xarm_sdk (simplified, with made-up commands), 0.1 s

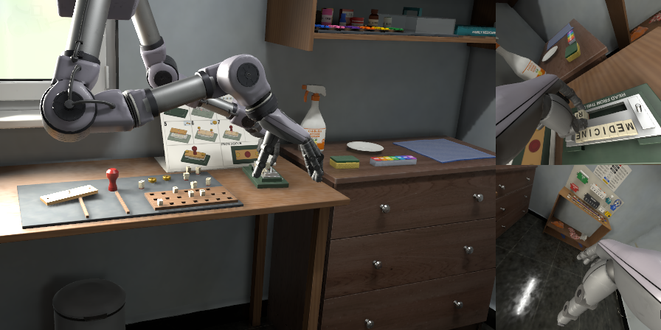R 384 -348 1072, 0 0 -100, 100 0 0, 96, tips 15 -12 123, 26 105 124, 5 106 125, -16 106 122, -40 102 103. L 509 453 852, -1 1 -100, -92 -40 0, 5, tips 15 -32 124, 22 -59 125, 5 -44 63, -12 -42 56, -28 -40 51. Base. Camera 127 -1410 1413, 16 94 -29, 99 -15 6
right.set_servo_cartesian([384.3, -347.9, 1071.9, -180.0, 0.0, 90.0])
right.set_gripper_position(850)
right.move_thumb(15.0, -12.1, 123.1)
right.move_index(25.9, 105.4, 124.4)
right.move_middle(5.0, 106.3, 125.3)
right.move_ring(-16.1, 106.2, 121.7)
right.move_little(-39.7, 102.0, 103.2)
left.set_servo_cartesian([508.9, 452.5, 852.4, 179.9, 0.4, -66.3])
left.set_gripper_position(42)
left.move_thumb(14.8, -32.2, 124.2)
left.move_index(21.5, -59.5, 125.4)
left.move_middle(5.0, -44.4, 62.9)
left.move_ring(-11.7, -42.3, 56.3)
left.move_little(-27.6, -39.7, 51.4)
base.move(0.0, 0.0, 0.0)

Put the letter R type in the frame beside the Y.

right.set_servo_cartesian([384.6, -347.9, 1072.0, -180.0, 0.0, 90.0])
right.move_thumb(15.0, -12.0, 123.1)
left.set_servo_cartesian([508.8, 454.0, 851.6, 180.1, 0.0, -66.3])
left.set_gripper_position(0)
left.move_thumb(17.0, -43.9, 121.1)
left.move_index(20.6, -48.9, 121.6)
left.move_middle(5.0, -44.4, 62.8)
left.move_ring(-11.6, -42.3, 56.2)
left.move_little(-27.2, -39.0, 51.5)
